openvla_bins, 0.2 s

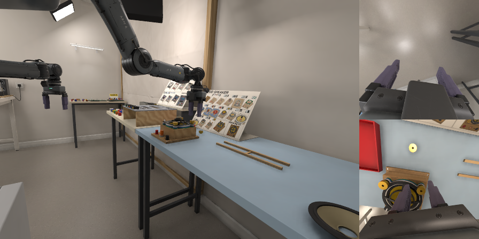R 84 -30 892, -5 98 18, 81 15 -57, 42. L -718 -72 948, -4 98 18, 100 4 0, 94. Camera 1055, 4 -98 -18

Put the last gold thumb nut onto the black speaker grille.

133 126 135 132 59 114 114 128 128 128 128 128 128 255
